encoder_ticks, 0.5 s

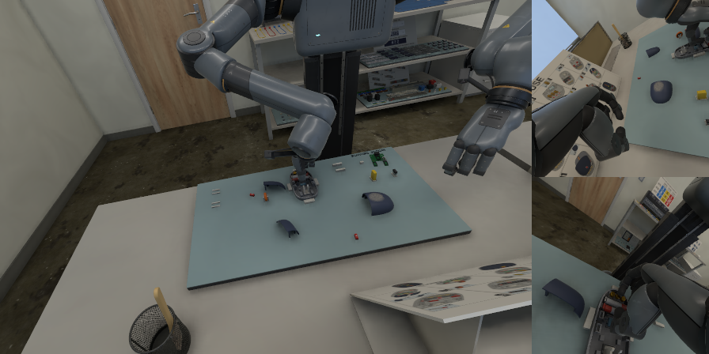R joints 59 51 -78 101 106 -92 -119, 408 -161 779, -4 -2 -100, -100 4 4, 11, tips 17 26 107, 26 64 109, 6 44 73, -13 40 65. L joints 65 76 -84 117 67 -32 20, 559 159 876, 0 0 -100, -70 71 0, 4, tips 18 -32 108, 25 -61 109, 6 -43 74, -13 -40 67. Torso joints 639. Base. Camera 992 -180 1259, -77 -11 -63, -3 99 -14
2718,2631,1158,3195,3259,998,696,11,17,26,107,26,64,109,6,44,73,-13,40,65,2785,2912,1090,3383,2815,1689,2280,4,18,-32,108,25,-61,109,6,-43,74,-13,-40,67,639,0,0,2048

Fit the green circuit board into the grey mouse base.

2714,2662,1199,3263,3324,1112,913,9,17,28,107,26,64,109,6,44,75,-13,40,67,2786,2913,1090,3383,2816,1688,2280,4,17,-32,108,26,-61,109,6,-43,75,-13,-41,67,638,0,0,2048
